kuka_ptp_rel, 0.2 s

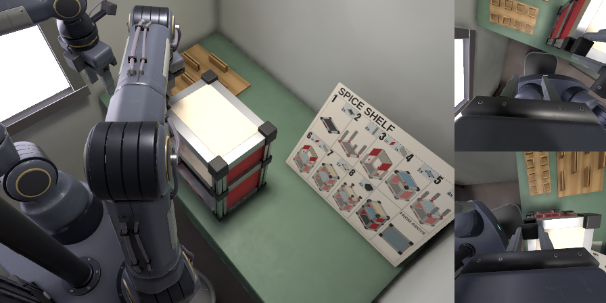R joints -67 27 -30 87 4 73 -38, 371 61 1109, 4 17 -99, 97 -25 0, 32. L joints -10 -6 19 103 -16 92 29, 300 169 1145, 0 0 -100, 0 -100 0, 48. Torso joints 495. Base. Camera 13 -394 1746, 43 31 -85, 59 -81 0

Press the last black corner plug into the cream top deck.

R: PTP_REL {A1 -0.01, A2 0.05, A3 0.05, A4 0.53, A5 0.02, A6 -0.58, A7 0.01}
R: GRIP(0.1)
